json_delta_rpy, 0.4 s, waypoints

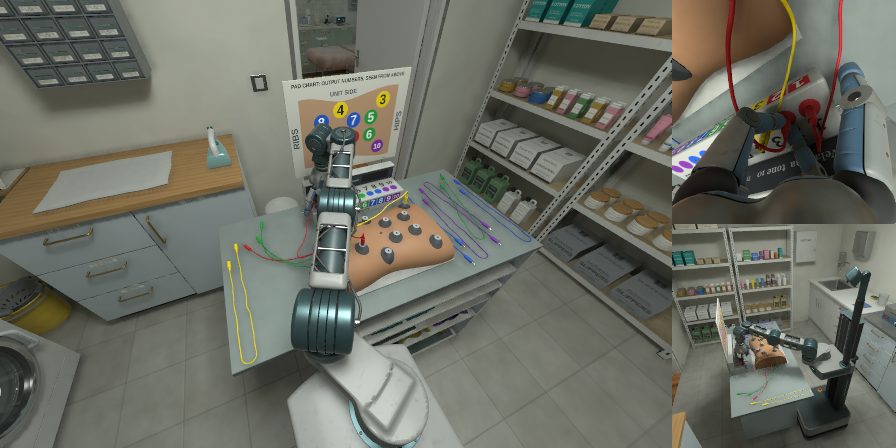R 691 -112 973, 7 -10 -99, 97 24 5, 4, tips 0 -10 156, 97 0 156, 0 13 158, -97 0 156. Base. Camera 14 132 1569, 65 -27 -71, -38 -93 0

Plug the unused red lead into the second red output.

{"arm": {"position": {"x": 0.2, "y": 0.5, "z": 0.6}, "rotation": {"roll": 0.1, "pitch": 0.4, "yaw": 0.0}, "grip": 0.00, "thumb": {"thumb_x": 0.0, "thumb_y": 20.2, "thumb_z": -12.7}, "index": {"index_x": -1.0, "index_y": 0.0, "index_z": 0.5}, "middle": {"middle_x": 0.0, "middle_y": -34.1, "middle_z": -24.3}, "ring": {"ring_x": 1.5, "ring_y": 0.0, "ring_z": 0.5}}}
